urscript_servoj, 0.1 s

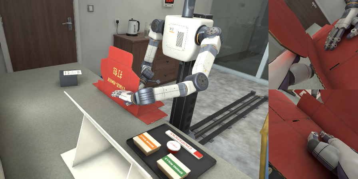R joints 4 12 -47 110 -23 -57 41, 471 11 751, 33 8 -94, 91 24 34, 50, tips 58 87 66, 30 146 94, 6 157 98, -16 147 95, -39 122 86. L joints 50 20 -29 50 91 -87 -85, 626 135 833, -1 -35 -94, 3 94 -35, 66, tips 21 -68 111, 26 -144 96, 4 -153 102, -17 -145 98, -38 -123 85. Torso joints 675. Base. Camera 1162 823 1366, -58 -69 -44, -78 62 6
servoj([0.0761, 0.2127, -0.8146, 1.9140, -0.4000, -1.0025, 0.7216]) # right
rq_move(123) # right
set_thumb([0.058, 0.087, 0.066]) # right
set_index([0.030, 0.146, 0.094]) # right
set_middle([0.006, 0.157, 0.098]) # right
set_ring([-0.016, 0.147, 0.095]) # right
set_little([-0.039, 0.122, 0.086]) # right
servoj([0.8727, 0.3466, -0.5067, 0.8705, 1.5963, -1.5102, -1.4805]) # left
rq_move(81) # left
set_thumb([0.021, -0.068, 0.111]) # left
set_index([0.026, -0.144, 0.096]) # left
set_middle([0.004, -0.153, 0.102]) # left
set_ring([-0.017, -0.145, 0.098]) # left
set_little([-0.038, -0.123, 0.085]) # left
set_torso([0.675])
set_base([0.000, 0.000, 0.0000])

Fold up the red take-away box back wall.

servoj([0.0950, 0.2072, -0.8153, 1.8797, -0.3255, -1.0494, 0.6939]) # right
rq_move(165) # right
set_index([0.029, 0.142, 0.099]) # right
set_middle([0.005, 0.144, 0.112]) # right
set_ring([-0.013, 0.135, 0.108]) # right
set_little([-0.042, 0.120, 0.088]) # right
servoj([0.8803, 0.3435, -0.5143, 0.8618, 1.5891, -1.5167, -1.4835]) # left
rq_move(82) # left
set_thumb([0.021, -0.067, 0.110]) # left
set_index([0.028, -0.143, 0.097]) # left
set_ring([-0.017, -0.145, 0.097]) # left
set_torso([0.674])
set_base([0.000, 0.000, 0.0002])
